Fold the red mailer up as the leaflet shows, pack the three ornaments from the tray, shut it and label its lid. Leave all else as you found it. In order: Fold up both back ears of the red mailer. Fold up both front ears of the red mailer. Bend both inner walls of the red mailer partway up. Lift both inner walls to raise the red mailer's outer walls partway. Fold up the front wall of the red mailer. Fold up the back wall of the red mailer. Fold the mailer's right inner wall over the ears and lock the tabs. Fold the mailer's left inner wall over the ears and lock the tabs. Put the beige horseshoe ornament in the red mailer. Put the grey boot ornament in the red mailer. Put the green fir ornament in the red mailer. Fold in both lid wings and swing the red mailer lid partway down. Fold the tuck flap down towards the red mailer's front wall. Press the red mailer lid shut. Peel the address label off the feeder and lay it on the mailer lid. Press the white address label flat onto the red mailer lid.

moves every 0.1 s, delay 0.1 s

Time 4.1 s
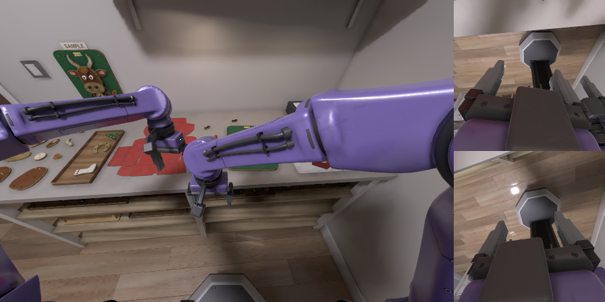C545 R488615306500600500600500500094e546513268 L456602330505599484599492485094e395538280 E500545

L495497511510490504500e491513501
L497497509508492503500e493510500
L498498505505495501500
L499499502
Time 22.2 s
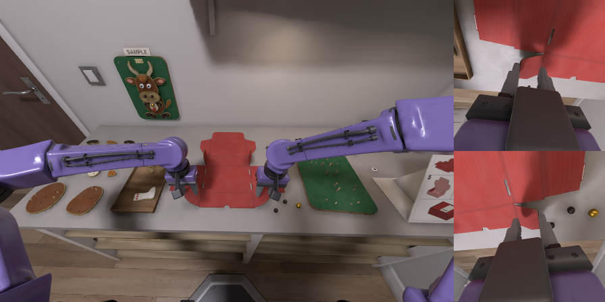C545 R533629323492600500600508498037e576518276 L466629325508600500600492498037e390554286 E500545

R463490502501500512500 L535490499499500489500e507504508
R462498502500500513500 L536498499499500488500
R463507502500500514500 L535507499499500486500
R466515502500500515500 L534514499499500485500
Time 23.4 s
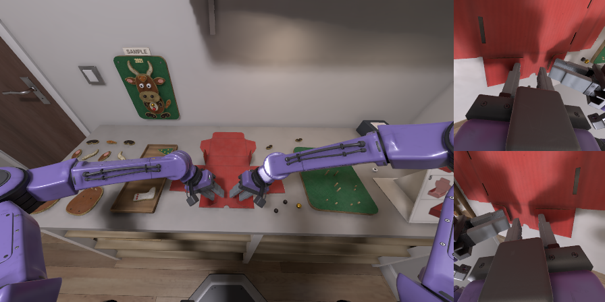C545 R508635323445584502584555498035e591535287 L491635324555584499584445498035e388569288 E500545

R503495500499500492500 L497494500499500508500
R508486500499500483500e468467487 L492485500499500517500
R517477500499500476500e460458479 L483477500500500524500
R525473499500500474500e462459473 L475473499501500526500
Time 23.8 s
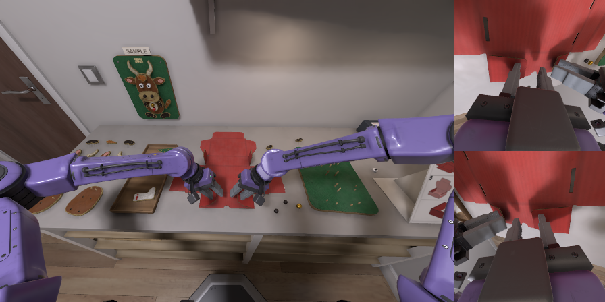C545 R509632322455589501589545498035e588531285 L490632323545589499589455498035e390566288 E500545

R536470499500500475500e473465469 L465469500501500525500
R544469501500500478500e487473469 L456469503501500522500
R552476511499500484500 L449477513500500516500
R556488522499500489500 L445488524500500511500e487496486
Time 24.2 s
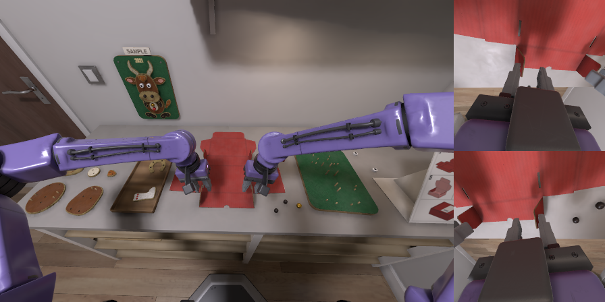C545 R523621323483599501598517498035e578518275 L477621324517598500598483497035e394553288 E500545

R557502531499500493500 L445501534500500507500e485507489
R556511536500500495500 L446510539500500505500e487513493
R552518538 L449518541e491516498
R548522538500500498500 L454522540500500502500e494517501
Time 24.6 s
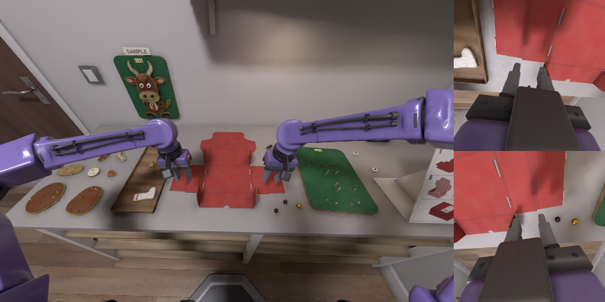C545 R543622334491600500600509498035e583519274 L457622336509600500600491497035e388554283 E500545

R540521532 L462521534e497515503
R531518525 L472517526e499511503
R518511515 L483510515e500508503
L493504506e500503501
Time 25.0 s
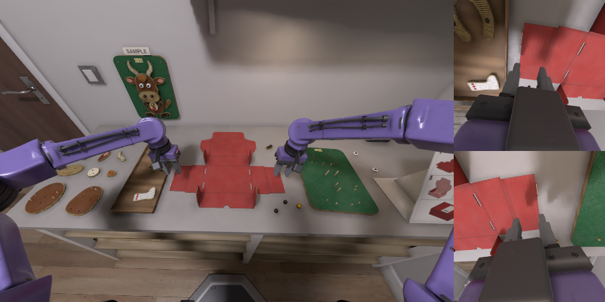C545 R556629345492600500600508498035e588527280 L444629347508600500600492497035e387559284 E500545

hold
hold
hold
hold
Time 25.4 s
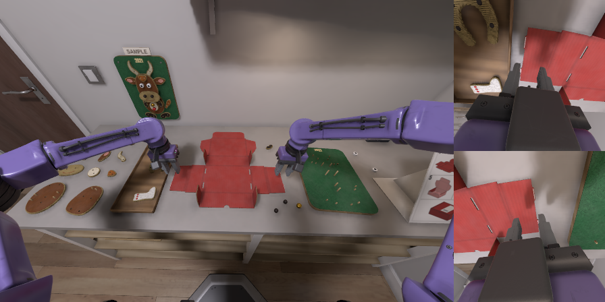C545 R557630346492600500600508498035e589528282 L443629349508600500600492497035e387560284 E500545

hold
R499511500 L500511501
R498521501 L501521501
R498528501 L501528502
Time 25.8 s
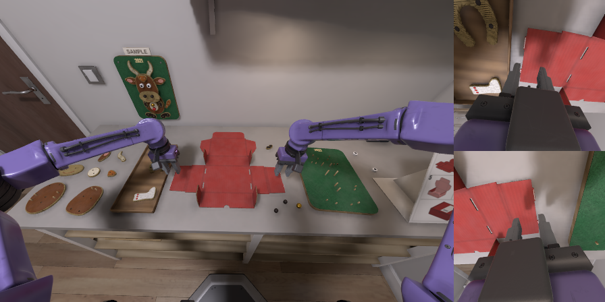C545 R557630346492600500600508498035e589528282 L443630349508600500600492497035e387560285 E500545

R499525501 L501525501
R499519500 L501519500
R499512500 L501512499
R498506500 L502506499
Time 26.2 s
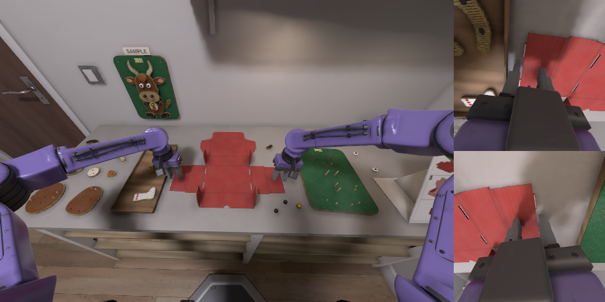C545 R556640346492600500600508498035e587532286 L444639349508600500600492497035e388563286 E500545

R496503500 L504503500
R495502500 L505502500
R493502500 L507501500e502504503
R494501500 L505500500
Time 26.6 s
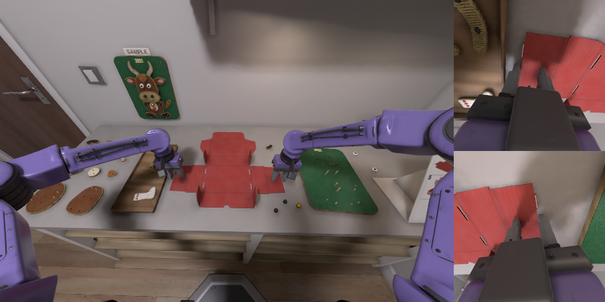C545 R555641346493600500600507498036e586532288 L445641349507600500600493497036e388563287 E500545

R495499501 L503498500
R495496501 L503495500
R495491500 L504490500
R494484500500500504500 L506484500500500496500
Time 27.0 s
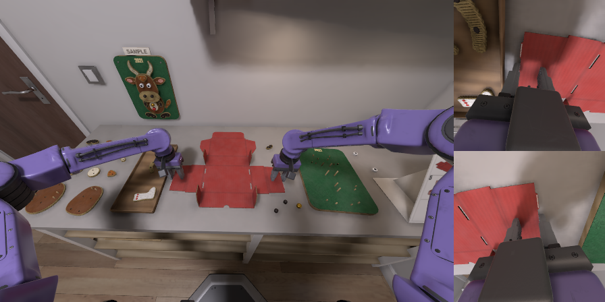C545 R555640346493600500600507498036e585532287 L445640349507600500600493497037e389564287 E500545

R492479500500500507500 L508479500500500493500
R488477500500500513500 L512476499500500488500
R484477500501500516500e531507487 L516477499500500484500
R483482500501500514500e525507491 L518482499500500486500
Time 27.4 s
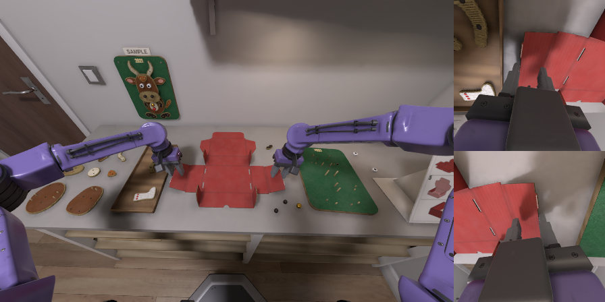C545 R553633346485599500599515498037e589531284 L447633349515599500599485498037e387562286 E500545

R481489500e510504497 L518489499
R482499500499500499500e486496505 L518500500499500502500
R482507500499500492463e470492510 L516508500499500509463
R486511500499500492500e473494510 L513511500500500508500
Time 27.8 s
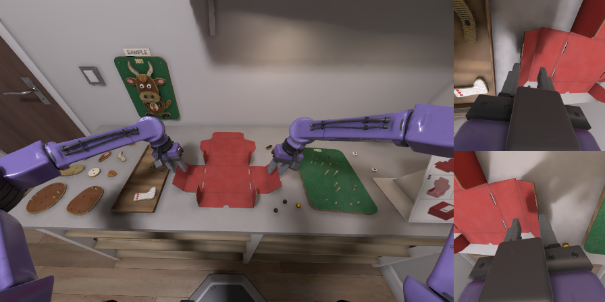C545 R549628347479598501598521498037e593531283 L451628350521598500598479498037e387561286 E500545

R489512500e487500506
Re498506505
R496519500498500501500
L501518500498500500500
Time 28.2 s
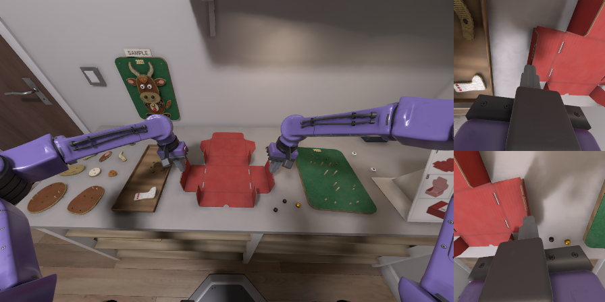C545 R546626348486599502599514498000e586528285 L454626351514599502599486498000e391559290 E500545

hold
hold
hold
R496517500498500491500 L504516500498500509500
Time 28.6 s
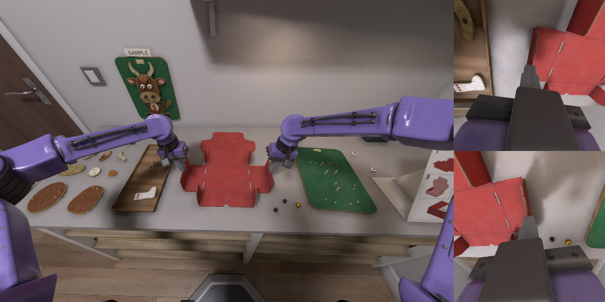C545 R546626348486599502599514498000e586528285 L454626351514599502599486498000e391559290 E500545

R493513500498500483500 L507512500498500517500
R490505500498500483500 L510504500498500518500e527486516
R490497500499500488500 L509496500499500512500
R488487500499500494500 L512487500499501507500
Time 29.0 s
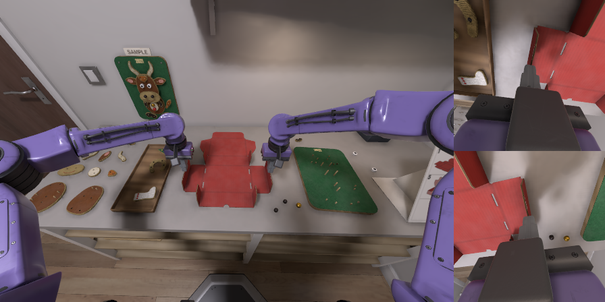C545 R544625348500600501600500498000e576525285 L456626350500600501600500498000e397554293 E500545

R484479500500500496500 L516478499500501504500
R480475500500500497500 L520475498500500503500
R478479500500500497500 L522478499501500503500
R477485501500500497500e485498500 L522485500500500503500
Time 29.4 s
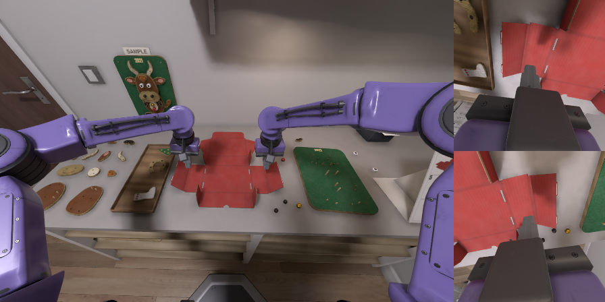C545 R538618347508600500600492497000e569522283 L462618349492600500600508498000e403549294 E500545

R482491501500500499500 L518491500
R497498500500500505500 L503498500500500495500
R513505499500500513500 L487504500500500487500e468516490
R525512499500500521500 L475511500500500479500e449529482
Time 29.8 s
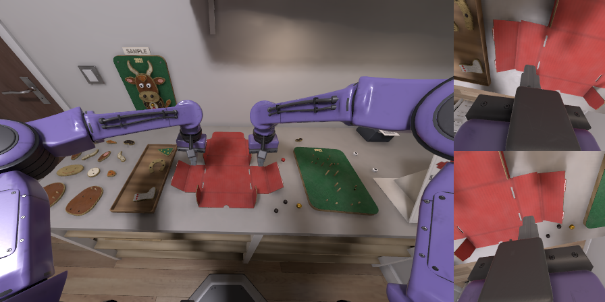C545 R533615347506600500600494498000e566522282 L467615348494600500600506497000e409546295 E500545

R528516499501500525500 L472516501499500475500
R525518500501500525500 L475518501499500475500
R520515499501500522540 L481516501499500478540
R512510499500500514540 L489510500500500485540
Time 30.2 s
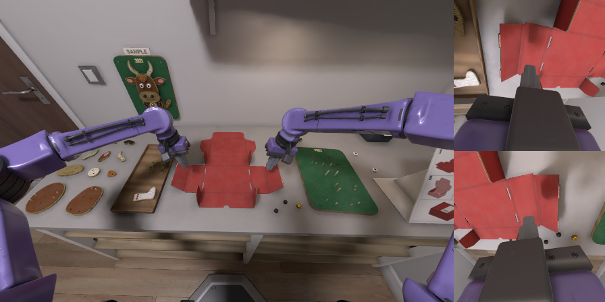C545 R542621346476597501597524498000e588527281 L457621349523597499597477497000e391557287 E500545

R505504499500500507538 L495504500500500493540
R501501500 L499501500500500498519
hold
hold
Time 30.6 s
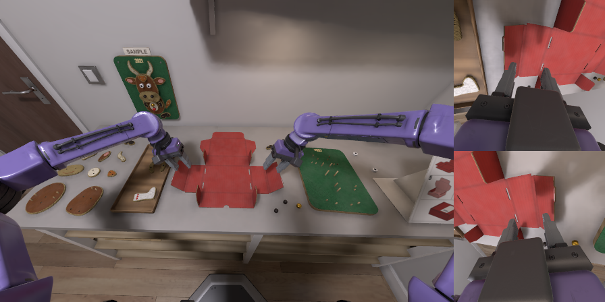C545 R545622346467594501594533498050e597532280 L455622349533594499594467497050e386562284 E500545

R500499500 L499498499
R503491500500500501500 L496490499500500499500
R507481500 L493481500
R508471499500500498500 L492472500500500502500
R506468499500500493500 L495468500500500507500e506485501
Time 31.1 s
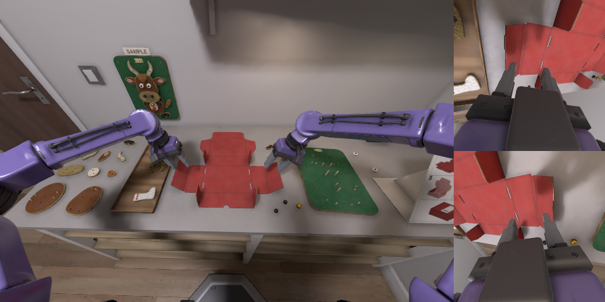C545 R546620346466594501594534498050e598531278 L454619349534594499594466498050e385561282 E500545

R499472500500500488500 L500473500500500512500e512483506
R494481501500500486500 L505481500501500514500
R494490501499500489500 L505490500501500511500
hold
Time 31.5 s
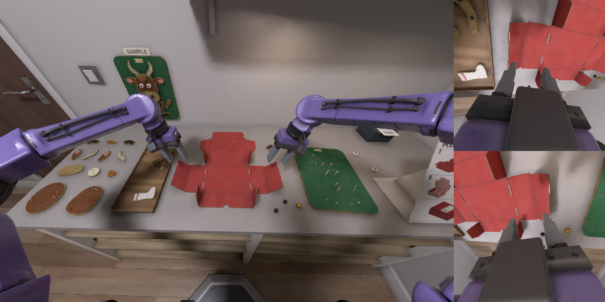C545 R546609347478597501597522498050e592524276 L454609349522597500597478497050e388555284 E500545

hold
hold
hold
R518514499500500498485 L481514501500500502485
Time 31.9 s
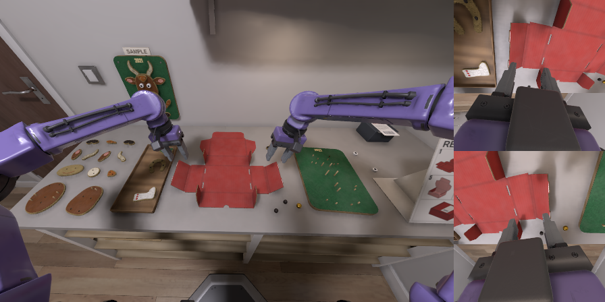C545 R546608347483598500598517497050e588523276 L454608349517599500598483497050e390553285 E500545

R532527499500500496500e514509502 L465527502500500504500
R530536499e513512506 L468537501
R513537500 L486537501
R501537500 L499537500
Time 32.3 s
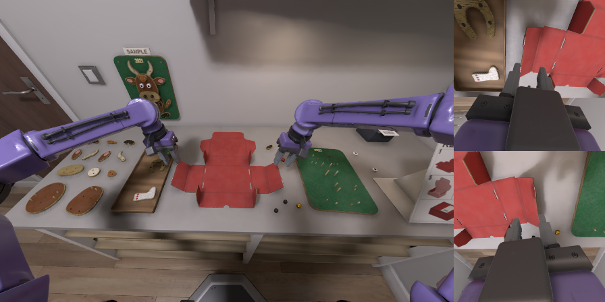C545 R554616346486599500599514497035e592526277 L446616349514599500599486497035e387556283 E500545

R497536500 L503535500e501514506
R496530500 L505530500e501512505
R493522500 L507522500e502510505
R488510500501500502500 L512510499500500498500
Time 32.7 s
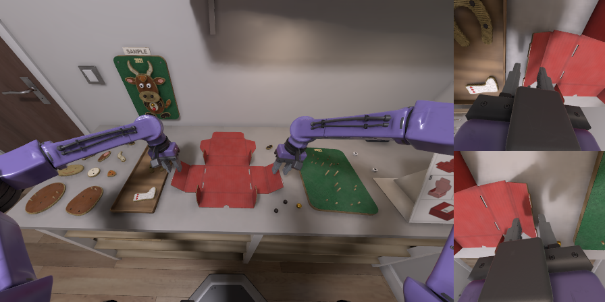C545 R553629346486599500599514497035e591530282 L446629349514599500599486498035e386561284 E500545

R483501500501500503500 L517501499500500497500
R482496500500500502500 L518496499500500499500
R483496500500500499500 L517496499500500501500
R488498501500500498500 L512498500500500502500
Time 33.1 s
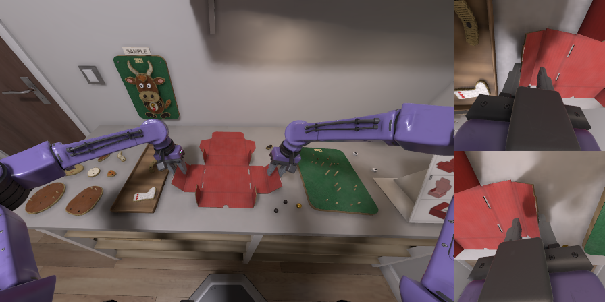C545 R548631347484599500599516498036e589530284 L451631349516599500599484497035e388562287 E500545

hold
hold
R500500499500500500464 L500500499500500500465
hold
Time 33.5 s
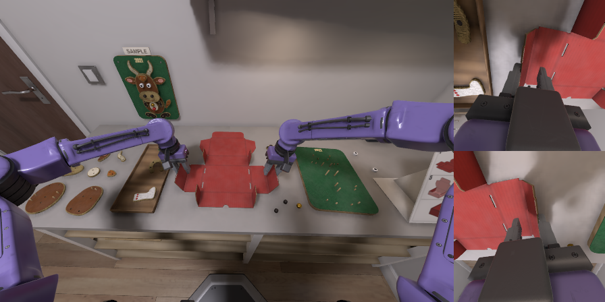C545 R545630347486599500599514498036e586529285 L454630349514599500599486497035e391560288 E500545

R500500500
L500500500
hold
hold
R497497500500500491500 L503497500500500509500
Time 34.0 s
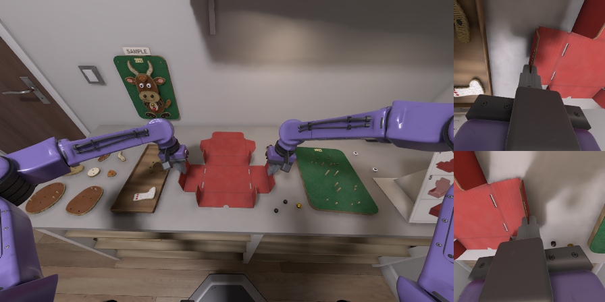C545 R545630347486599500599514498002e586529285 L454630349514599500599486497002e390560288 E500545

R494493500500500483500 L506493500500500516500
R491486500500500483500 L509486500500500517500
R490481500500500489500 L509481500500500511500e520485509
R487476500500500495500 L513476499500500506500
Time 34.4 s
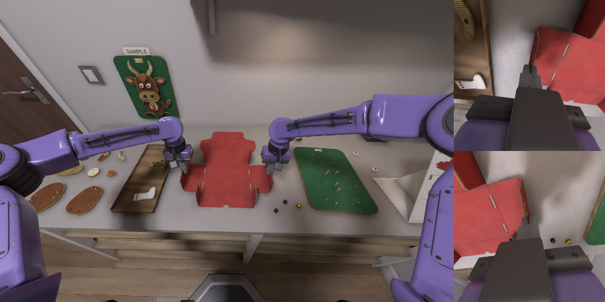C545 R544628346501600500600499497002e575526285 L456628349499600500600501498002e397555292 E500545

R483474500500500497500 L518474499500500503500
R478476500500500499500e490494496 L522476499500500501500
R477479501500500499500 L523479499500500501500
R476484501500500499500 L524484500500500501500
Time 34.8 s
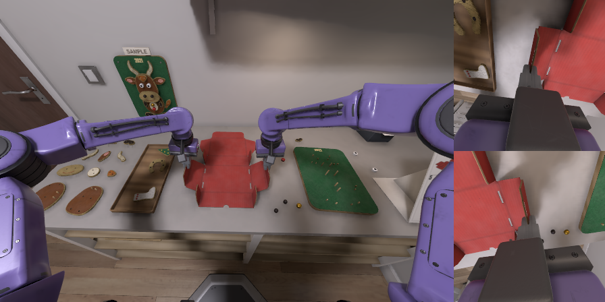C545 R539620347509600500600491497002e568522283 L460619349491600501600509498002e403550294 E500545

R480490501 L521490500
R495498500500500507500 L506497500500500494500
R511505500500500515500 L488505500500500486500e468518490
R524513500500500522500 L476512501499500478500
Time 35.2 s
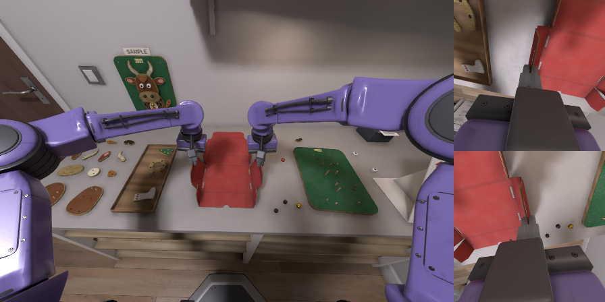C545 R532615347511599500599489498002e565522283 L467615349489599501599511498002e409547295 E500545

R527517499500501525500 L472517501499500475500
R524519499500501525500 L476518501498500474500
R519517500500501523540 L481516501499500477540
R511512500500500515540 L490510500499500485540
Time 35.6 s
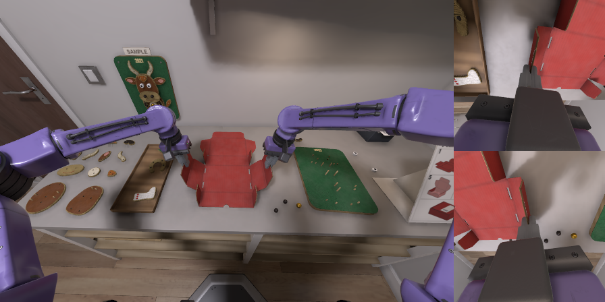C545 R542620347480598501598520498002e588527281 L458620349520598500598480497002e391558288 E500545

R505506501500500507537 L495505501499500494540
hold
R500499499
hold
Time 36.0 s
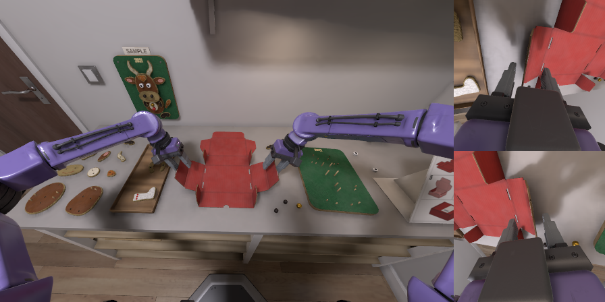C545 R544622347467594501594533498050e596532280 L455622349532595499595468497051e386562284 E500545

R501499500 L499498500
R504491500500500501500 L496490500500500499500
R507481500 L493481500
R508471499500500498500e503491489 L492472499500500502500e499492496
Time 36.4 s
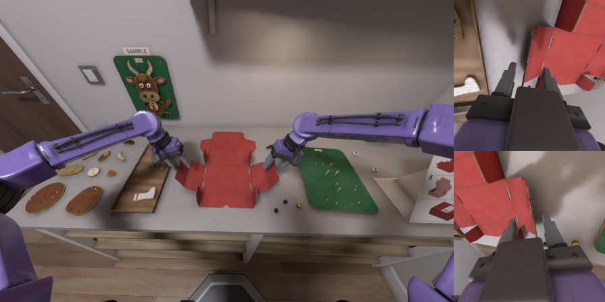C545 R544622347467594501594533498050e597531280 L455622349532595499595468497051e385562283 E500545

R506467499500500493500e492485490 L495468499500500507500e505486500
R500472500499500488500e479481495 L500472500500500512500e512482506
R495481500499500486500e471481499 L505480500500500514500
R494490500499500489500e477487502 L505490500500500510500
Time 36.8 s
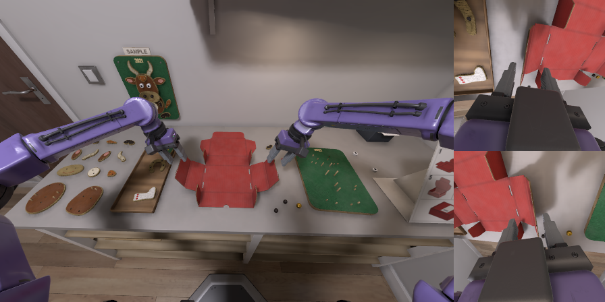C545 R547611347473596501596527498050e595527276 L453611349526596499596474497051e387557283 E500545

hold
hold
hold
hold
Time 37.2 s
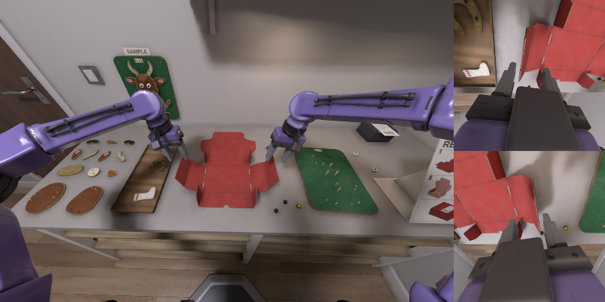C545 R545608346483599500599517498050e589524276 L454608349518598499598482497051e390554285 E500545

hold
R497501494 L509501500502509501532
R493503487499500499460 L520501499503519501500
R489504477498500497460 L533501499505531501500
R487505471497500496467 L541501499507539500500e520506519
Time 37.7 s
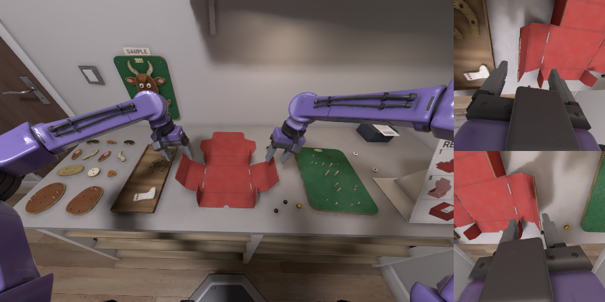C545 R545609345483599500598517498048e589523276 L456609349517599500598483491082e392554287 E500545

R485505468497500496500 L545502499508544500500e523509521
R484505467497500496500 L546503498508545500500e526509521
R484505467496500496500 L546504498508545500500e528508520
R485505467496500496500 L546507498508545500500e529512520
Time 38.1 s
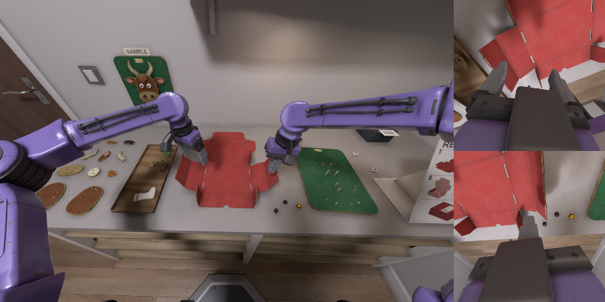C545 R539611334488599497599512497000e585519272 L472609348516599499578487439083e400556294 E500545

R485505468496499496500 L548515498508545498500e529518520
R484505468497499495500 L548525498508544497500e528526519
R484506468497499495500 L545535498508542496500e526532517
R484508468496500496500 L539542499507537496500e522534513
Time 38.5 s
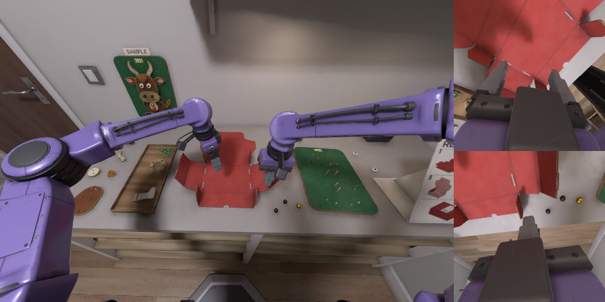C545 R533613322494600492600506497000e580515269 L490614348517599499532494405083e411562301 E500545

R485513471496500497500 L526551499505524496500e515534509
R487520475497500497500 L514556500503511498500e507533505
R490527483 L504546500
R492532489 L500530500
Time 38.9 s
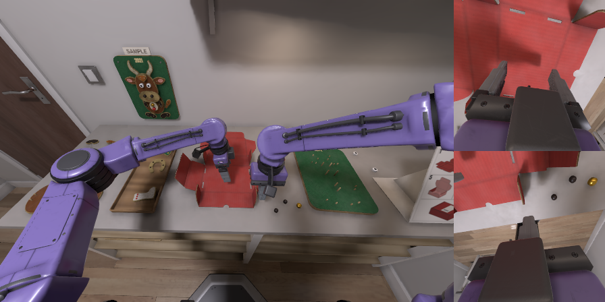C545 R528617311499599488600501497000e574513268 L501631347520598499497500400083e417574305 E500545

R494535495 L499517500
R497535499 L499511500
R499529502 L500508500
R500522503 L500509500
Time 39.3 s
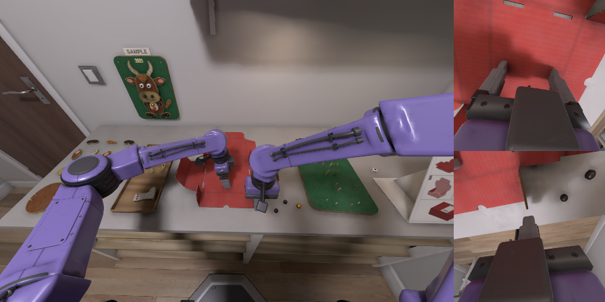C545 R525630308500599487600500497000e568516275 L501640347521598500497501400083e418578305 E500545

R500509506
R500499508
R500491509496500501500
R500487508491500501500
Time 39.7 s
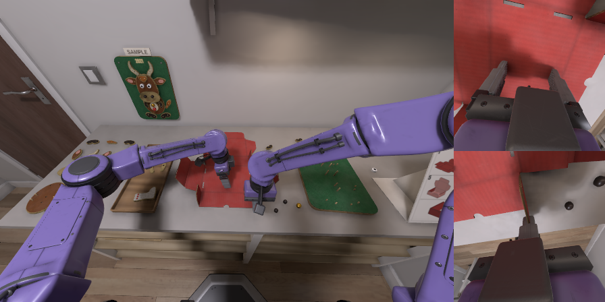C545 R525635310500599488600500497000e566518279 L501640348521598500497500400083e418578306 E500545

R501485509486500500500e514514514
R501484511485500500500
R501485515
R500486518497500500500
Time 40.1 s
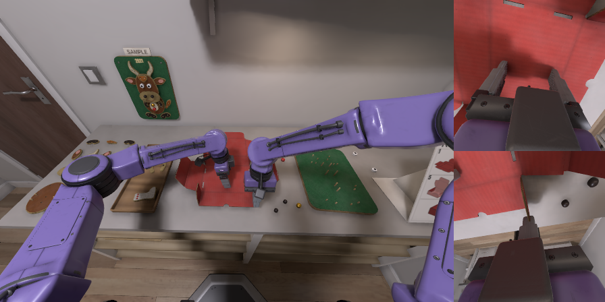C545 R526629313499596473600500497000e571522283 L501640348520598500497500400083e418578306 E500545

R500487522502500500500 L500509500
R500489526504500500500
R501492529504500500500
R501496529504500500500
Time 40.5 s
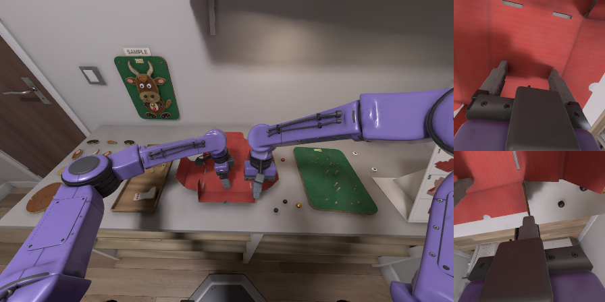C545 R526624319499596472600500497000e571523284 L501640348521598500497501400082e418578306 E500545

R501501529504500500500
R501505528504500500500
R501508525504500499500
R501510521
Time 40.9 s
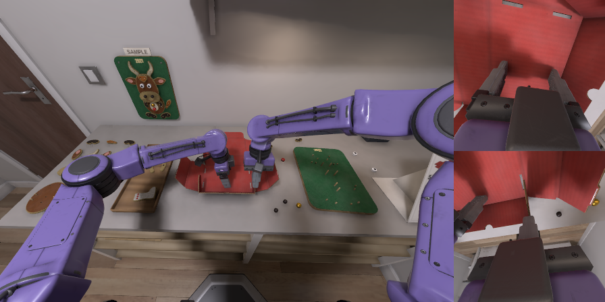C545 R526622329499597476600501497000e569525286 L501640348521598500497500400082e418578306 E500545

R501511516503500500500
R501511512
R501509507
R501504505
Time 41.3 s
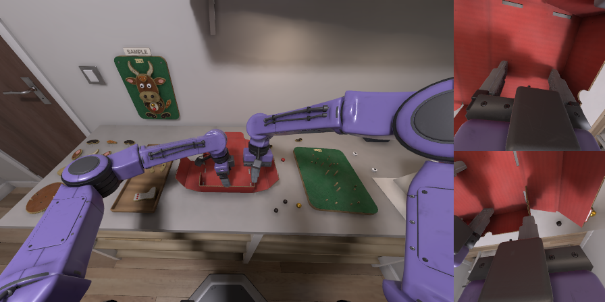C545 R526624335499598479600500497000e568527288 L501640348521598500497500400082e418578306 E500545

R501485509501500499500
R502467519502500499500e502494494
R503467538507500500500
R504482555510500500500
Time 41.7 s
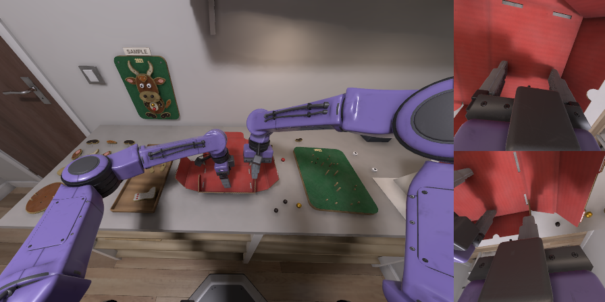C545 R526620338500598481600500498000e567526287 L501640348521598500497500400082e418578306 E500545

R505496566512500500500
R504500570513500499500
R504501571514500499500
R504503570514500500500
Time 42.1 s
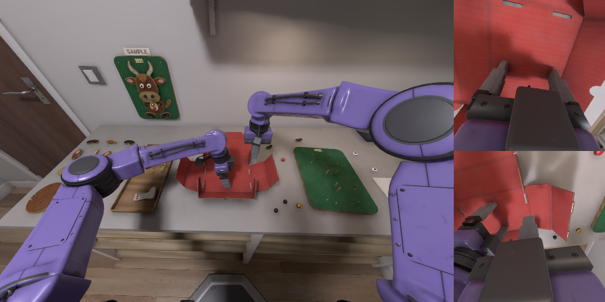C545 R527615356499600492600500497000e564531293 L501640348520598500497500400082e418578306 E500545

R502515564513500500500
R500528554511500500500
R496536536
R495535520
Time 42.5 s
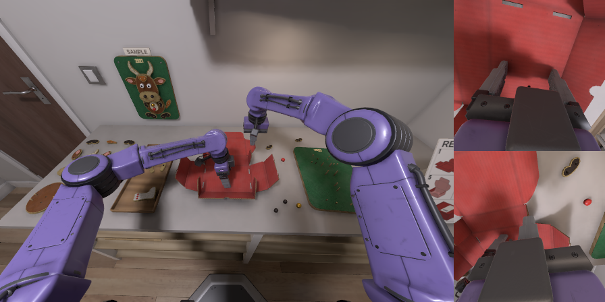C545 R529619382500600509600500497000e558545301 L501640348520598500497500400082e418578306 E500545

R496524508
R498512503
R499504502501500500500
R500502501
